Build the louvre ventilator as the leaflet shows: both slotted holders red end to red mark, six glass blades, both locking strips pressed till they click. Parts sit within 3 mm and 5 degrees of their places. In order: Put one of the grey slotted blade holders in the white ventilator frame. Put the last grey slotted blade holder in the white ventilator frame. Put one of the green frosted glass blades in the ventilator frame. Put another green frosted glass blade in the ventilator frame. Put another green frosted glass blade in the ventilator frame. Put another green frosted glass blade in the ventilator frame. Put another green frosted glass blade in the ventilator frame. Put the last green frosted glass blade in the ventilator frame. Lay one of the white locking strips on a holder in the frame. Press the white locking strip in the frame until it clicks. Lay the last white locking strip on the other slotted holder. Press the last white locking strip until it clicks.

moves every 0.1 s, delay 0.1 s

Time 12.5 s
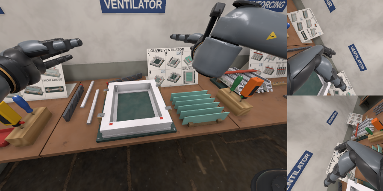C539 R539527369455502589588516544096t517487622i529606624m506607625r482607621e613533276 L447523330564494577574478437096t517513622i529394623m506393625r482393621e375530217

hold
B505500506
B517500521
R498501502 L499501502 B531501540
B541502553
R495503507 L495503506 B543502555
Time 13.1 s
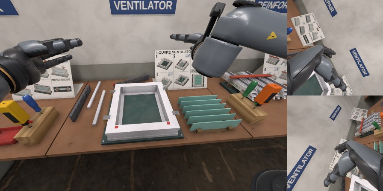C539 R538527368455501589588517544096t517487622i529606623m506607625r482607621e613533276 L447523330564494577574478437096t517513622i529394623m506393625r482393621e375530217

L497501501 B538502546
R501497496 B525501530
hold
R505497493 L504497494
hold
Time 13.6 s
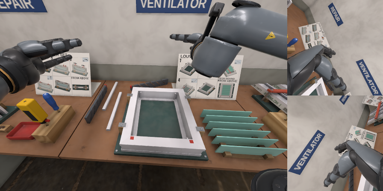C539 R539527369455502589588516544096t517487622i529606623m506607625r482607621e614533276 L447524330564494577574478436096t517513622i529394623m506393625r482393621e376530216

hold
hold
hold
hold
hold
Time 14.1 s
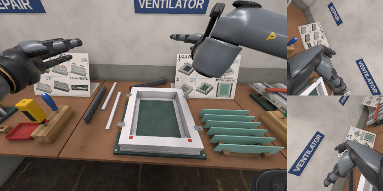C539 R539527369455502589588516544096t517487622i529606623m506607625r482607621e614533275 L447523330564494577574478437096t517513622i529394623m506393625r482393621e376530216

hold
hold
hold
Rr500497501
Rr502477499
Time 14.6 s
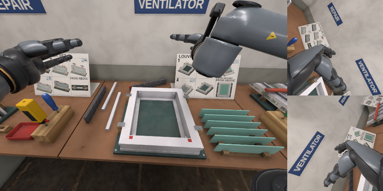C539 R539527369455502589588516544096t517487622i529606623m506607625r482607621e613533276 L447523330564494577574478437096t517513622i529394623m506393625r482393621e376530216

Rr505443481
Rr505440456
Rr503461451
hold
Rr500498487
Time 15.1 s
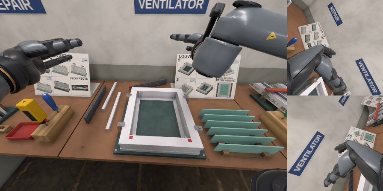C539 R539527369455502589588516544096t517487622i529606623m506607625r487541577e613533276 L447523330564494577574478437096t517513622i529394623m506393625r482393621e375530217

Rr500500494
Rr500500496
R498501500499499501500
R494504501497497503500
R489507502495495505500
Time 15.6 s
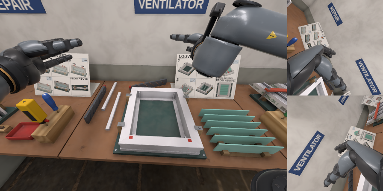C539 R537528369453502588587519545096t517487622i529606623m506607625r487540567e613533276 L447523330564494577574478437096t517513622i529394623m506393625r482393621e375530217

R483509502493492507500
R477511501491490510500
R472512500489487513500
R466511498488485516500
R462508495486483519500
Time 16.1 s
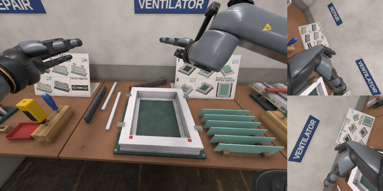C539 R523534369436505576569545556096t517487622i529606623m506607625r487540567e612537282 L447523330564494577574478437096t517513622i529394623m506393625r482393621e375530217

R458503493484481523500
R456496490483480527500
R457488488483480531500
R460477488482480536500
R467466490481481540500e492525518
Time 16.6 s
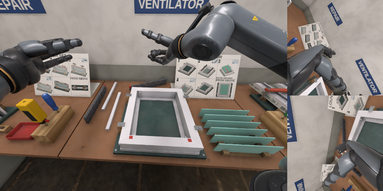C539 R499529363416482550511586550096t517487622i529606623m506607625r487540567e609547292 L447523330564494577574478437096t517513622i529394623m506393625r482393621e375530217

R477456495480483543500e491525517
R490447502479485546500e489527517
R505443513477487549500e488529516
R520444525476490552500e487528514
R532450532475494553500e488526511
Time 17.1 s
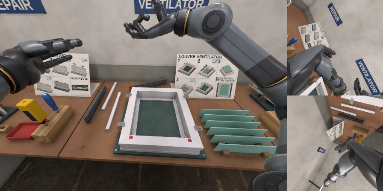C539 R496502365437438547435575512096t517487622i529606623m506607625r487540567e604557300 L447523330564494577574478437096t517513622i529394623m506393625r482393621e375530217

R539458533475498551500e490521508
R541470536473500549500e491514507
R539487545469501547500e490510508
R531511559463501546500e485510512
R519536568457501544500e479508517
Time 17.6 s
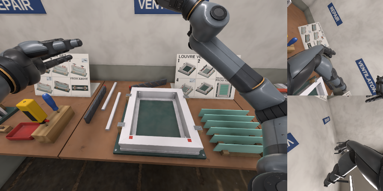C539 R520489392504449586402482494096t517487622i529606623m506607625r487540567e597567306 L447523330564494577574478437096t517513622i529394623m506393625r482393621e375530217

R507554567455501540500e476507518
R497568558455503535500
R489577546455505530500
R482582533456506525500e477501514
R478582520458506520500e479499512
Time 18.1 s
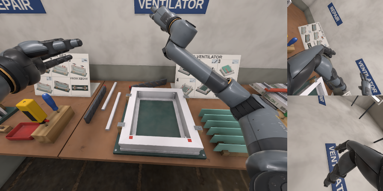C539 R519530421518537591433437539096t517487622i529606623m506607625r487540567e584569315 L447523330564494577574478437096t517513622i529394623m506393625r482393621e375530217

R475580508460507516500e478500511
R474574498463507512500e480499509
R476566490466507508500e482497508
R479557485470507505500e483497507
R482548482474506503500e484499506
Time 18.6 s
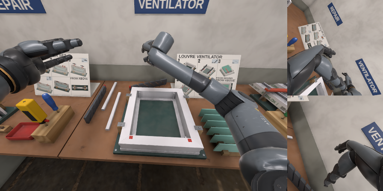C539 R508567419514585550452461579096t517487622i529606623m506607625r487540567e575569319 L447523330564494577574478437096t517513622i529394623m506393625r482393621e376530217

R485539482478505502500e488498504
R488531483482504500500e490498503
R491523486487503499500e492497503
R493515489491502500500
R496508494495501500500
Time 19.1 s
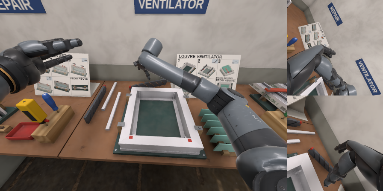C539 R501586409515597518460489591096t517487622i529606623m506607625r487540567e569568321 L447523330564494577574478437096t517513622i529394623m506393625r482393621e375530217

R499503498498500500500
hold
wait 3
R501499500
hold
hold
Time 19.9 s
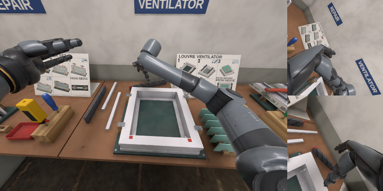C539 R500587408514598515460492591096t517487622i529606623m506607625r487540567e568568322 L447523330564494577574478437096t517513622i529394623m506393625r482393621e375530217

hold
R500501502t500505502i499495501m500494500
R501503505t500511502i499489501m500489500
R502506508499501499500t500511502i499489501m500488500
R502508512t500511500i499488500m500488500
R502510515499501498500t500510500i499488500m500488500
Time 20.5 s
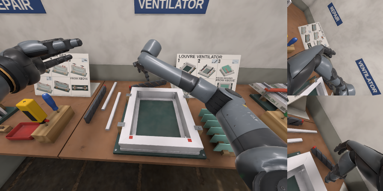C539 R501589411515598514461493592081t517498624i528595625m506596625r487540567e565568322 L447523330564494577574478437096t517513622i529394623m506393625r482393621e375530217

R503511517499501498500t500510500i499489500m500488500
R503512517499501498500t500511500i499489500m500488500
R503512517t500511500i500495500m500490500
R503511518500501499500t500509500i500495500m500495500
R504512518499502498500t500501500
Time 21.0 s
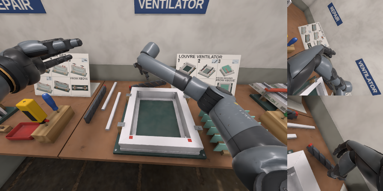C539 R503596420518598511462497592049t517514624i527580625m506578625r487540567e558567324 L447523330564494577574478437096t517513622i529394623m506393625r482393621e375530217

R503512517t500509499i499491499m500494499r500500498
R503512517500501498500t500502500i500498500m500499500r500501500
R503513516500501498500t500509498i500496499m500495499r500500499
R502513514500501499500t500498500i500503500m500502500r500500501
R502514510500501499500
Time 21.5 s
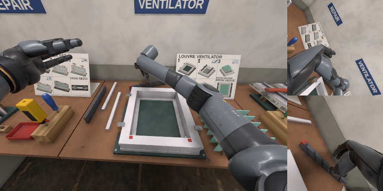C539 R505602428522597509464500593038t517520623i526574624m506575624r487540566e549566325 L447523330564494577574478437096t517513622i529394623m506393625r482393621e375530217

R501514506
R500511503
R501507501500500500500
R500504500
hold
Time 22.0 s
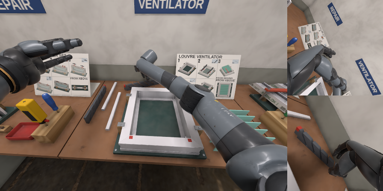C539 R505608431523597508465500594042t517518624i526576624m506576624r487540567e543567325 L447523330564494577574478437096t517513622i529394623m506393625r482393621e375530217

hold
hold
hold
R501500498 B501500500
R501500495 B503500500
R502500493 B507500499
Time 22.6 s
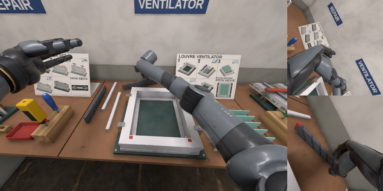C539 R506609431523597508465500594042t517518624i526576624m506576624r487540567e545568325 L447523330564494577574478437096t517513622i529394623m506393625r482393621e375530217

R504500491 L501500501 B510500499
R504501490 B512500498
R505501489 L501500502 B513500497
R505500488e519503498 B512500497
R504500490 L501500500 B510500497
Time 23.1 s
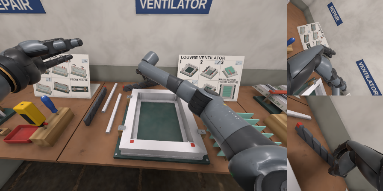C539 R507609426523597509465500594042t517518624i526576624m506576624r487540567e553571324 L447523330564494577574478437096t517513622i529394623m506393625r482393621e376529217

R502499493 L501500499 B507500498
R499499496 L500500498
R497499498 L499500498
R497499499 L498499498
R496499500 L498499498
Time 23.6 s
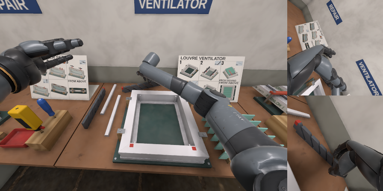C539 R508608423523597508465500594042t517518624i526576624m506576624r487540567e557571323 L447523330564494577574478437096t517513622i529394623m506393625r482393621e375530217

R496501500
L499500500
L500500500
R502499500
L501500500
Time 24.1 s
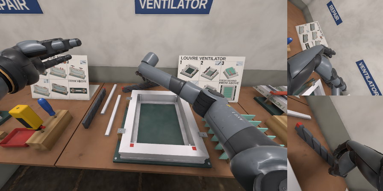C539 R506609423523597508465500594042t517518624i526576624m506576624r487540567e556571323 L447523329564494577574478437096t517513622i529394623m506393625r482393621e375530216

R502500500
R500500500
R496498502499500502500
R490495505498501505500
R484495508497502509500
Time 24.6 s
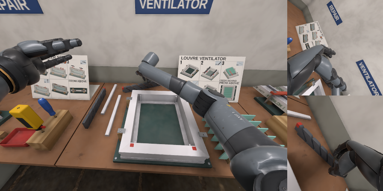C539 R506608423522597508465501594042t517518624i526576624m506576624r487540567e556571324 L447523330564494577574478437096t517513622i529394623m506393625r482393621e375530216

R477497511496502513500
R479500511496502513500
R484502509497502510500
R491502505498501506500
hold
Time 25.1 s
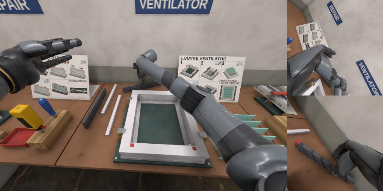C539 R495608428501600500469500595042t517518624i526576624m506576624r487540567e541566324 L447523330564494577574478437096t517513622i529394623m506393625r482393621e375530216

hold
hold
R500500500
hold
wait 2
R500506500t500501500
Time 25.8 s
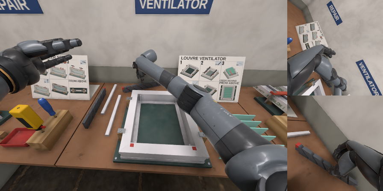C539 R495608428500600500469500595042t517518624i526576624m506576624r487540567e541566324 L447523330564494577574478437096t517513622i529394623m506393625r482393621e375530216

R500514501t500507500i499494500m500494500
R500519501t500512500i499489500m500489500
R500520501t500511500i499489500m500489500
R499519500500499500500t500503500i500499500m500499500
R500516500t501512497i500495499m500495499r500500498
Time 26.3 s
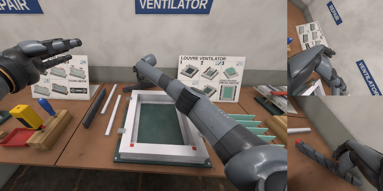C539 R495615429500600500469500595023t517528624i525567624m506567624r487540567e539569324 L447523330564494577574478437096t517513622i529394623m506393625r482393621e375530216

R500509500t500502500i500497500m500497500r500501500
Rt500507498i500495499m500496499r500500499
Rt501515495i499491498m500492497r500500497
Rt501511497i500494499m500494498r500500497
Rt501510497i499494498m500494498r500500497
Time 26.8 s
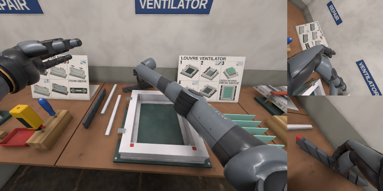C539 R495620429500600500468500595010t517536622i525562624m506562623r487540564e538570323 L447523330564494577574478437096t517513622i529394623m506393625r482393621e375530216

Rt503519492i499489496m500490496r500500497
R501499500t503523490i499487495m500488495
R501495500t503524490i499487496m500487495r500500497
R500489499t503524490r500500497
R499479494i499486495
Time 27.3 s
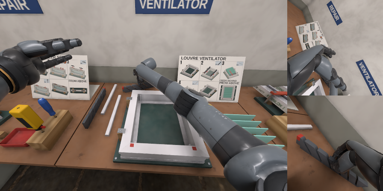C539 R495619429500600500468500595008t517536622i525561624m506561624r487541560e538570323 L447523330564494577574478437096t517513622i529394623m506393625r482393621e375530216

R500470489r500501498
R501463482
R501460476e533495501
R502462471500498500500m500487494r500501499
R505467468500496500500
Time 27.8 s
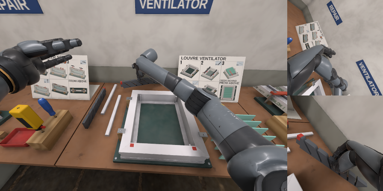C539 R495603421500600500468500595008t517537622i525561624m506561624r487541558e551570324 L447523330564494577574478436096t517513622i529394623m506393625r482393621e375530216

R512476466499492500500
R519484465499489500500
R525492463499485500500
R529497461499482500500
R531498461499481500500
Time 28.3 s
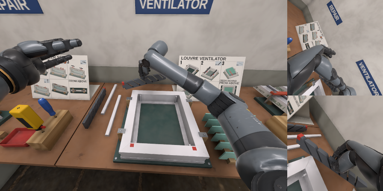C539 R503592401500600501449499586008t517536622i525561624m506561624r486542557e577573317 L447523330564494577574478436096t517513622i529394623m506393625r482393621e375530216

R531499461499481500500
R530499460499482500500
R530499460499482500500
R530499460499481499500e535494472
R530499461499481499500
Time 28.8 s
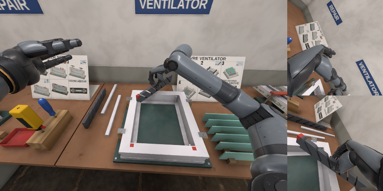C539 R519591379500600501423499564008t517536622i525561624m506561624r486542557e599574302 L447523330564494577574478436096t517513622i529394623m506393625r482393621e375530216

R531499461499481500500
R531499461499481500500
R530499461499482500500
R530499461499482500500
R530500461499482500500
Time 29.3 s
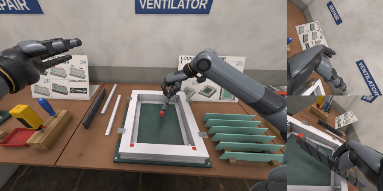C539 R535591357500600501406500533008t517536622i525561624m506561624r486542557e613570284 L447523330564494577574478436096t517513622i529394623m506393625r482393621e375530216

R529500463499483499500
R524502469499485499500
R519503477499488500500
R512503486499493500500
R505503494499497500500
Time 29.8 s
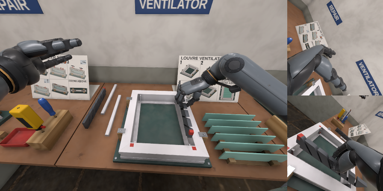C539 R548591340500600501400500507008t517536622i525561624m506561624r486542557e618573272 L447523330564494577574478436096t517513622i529394623m506393625r482393621e375530216

R502502498
hold
hold
hold
hold
R500505500501499501500
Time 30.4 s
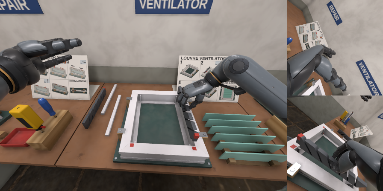C539 R548592339500600500400500505008t517536622i525561624m506561624r486542557e618574271 L447523330564494577574478437096t517513622i529394623m506393625r482393621e375530216

R501511500501499502500
R502513499
R502511499501500501500
R502508500
R503504500
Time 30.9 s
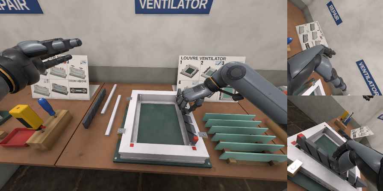C539 R549598339497600501400497504008t517536622i525561624m506561624r486542557e617578269 L447523330564494577574478437096t517513622i529394623m506393625r482393621e375530216

R504503500
R504503500
R502504500
R500504501
R500506502
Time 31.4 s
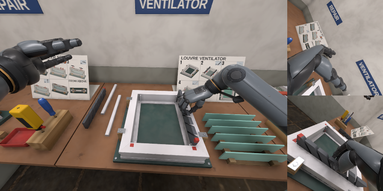C539 R551600339497600501400497504008t517536622i525561624m506561624r486542557e618579268 L447523330564494577574478437096t517513622i529394623m506393625r482393621e375530216

R500507502
R500508501
R501509500
R501510499
R500508499
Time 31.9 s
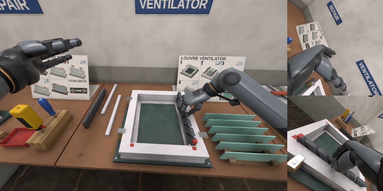C539 R551605340497600501400497504008t517536622i525561624m506561624r486542557e617580267 L447523330564494577574478437096t517513622i529394623m506393625r482393621e375530216

R500504500
hold
R501500500
hold
Rt501504498i500499500m500499500
Rt497481501i500499500
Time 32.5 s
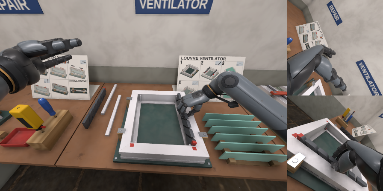C539 R551606340497600501400497504008t517536622i525561624m506561624r486542557e617581267 L447523330564494577574478437096t517513622i529394623m506393625r482393621e375530216

Rt495472502i500499500m500499500
Rt494468501
Rt495472499
Rt496478497
Rt497483497
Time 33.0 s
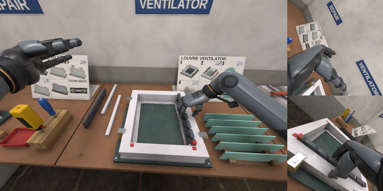C539 R551606340497600501400497504045t511500623i525562625m506562625r486542557e617581267 L447523330564494577574478437096t517513622i529394623m506393625r482393621e375530216

Rt498485496
Rt498485494
Rt499487494
Rt499492496
hold
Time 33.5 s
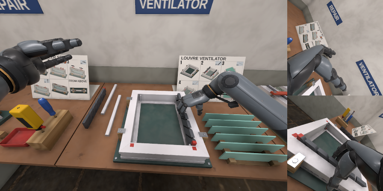C539 R551606340497600501400497504067t508478617i525562625m506562625r486542557e617581267 L447523330564494577574478437096t517513622i529394623m506393625r482393621e375530216

hold
R501504499
R501508499
R501511500
R501511500
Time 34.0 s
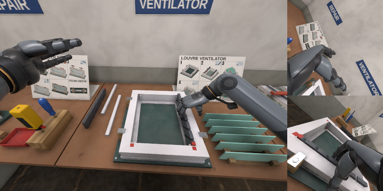C539 R551609340497600501400497504071t507475615i525563625m506562625r486542557e617581266 L447523330564494577574478437096t517513622i529394623m506393625r482393621e376530216

R501511500500500499500m500498499
R500511499
R497508500
R494501500
R493488500e501493505
